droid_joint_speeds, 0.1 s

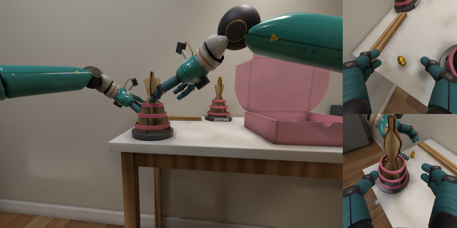R joints 95 44 -50 106 -129 56 -68, 603 83 126, 53 65 -53, 82 -56 14, 89, tips 0 -54 146, 12 52 147, -12 53 146. L joints 82 58 -37 71 -84 46 -145, 752 194 58, 58 -61 -54, -82 -48 -33, 84, tips 0 53 146, 12 -49 147, -12 -48 147. Torso joints 350. Base. Head 8 8. Camera 183 13 131, 98 14 -14, 14 -99 0

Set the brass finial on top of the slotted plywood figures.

[-0.28, 0.53, 0.15, 0.16, 0.38, -0.27, -0.35, 0.29, 0.000, 0.000, 0.000, 0.000, 0.000, 0.000, 0.000, 0.000, 0.000, 0.01, -0.01, 0.00, -0.01, 0.00, 0.00, 0.00, 0.45, 0.000, -0.039, 0.001, 0.000, 0.032, 0.000, 0.000, 0.036, 0.000, 0.000, 0.000, 0.000, 0.00, 0.00, 0.00]
